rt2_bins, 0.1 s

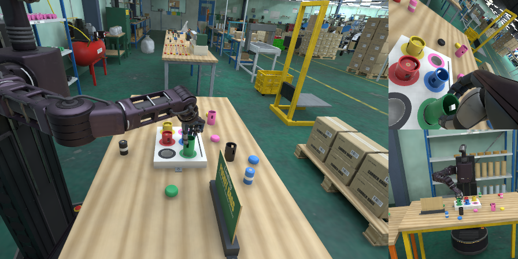R 586 -33 954, 0 0 -100, 34 94 0, 34, tips 13 14 104, 20 60 105, 5 61 106, -8 35 47, -18 35 43. Base. Camera 621 -672 1343, -3 88 -48, 100 7 7

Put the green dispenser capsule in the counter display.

0 128 128 123 128 128 128 196 128 128 128 128 128 128 128 128 128 128 128 128 128 128 128 128 128 128
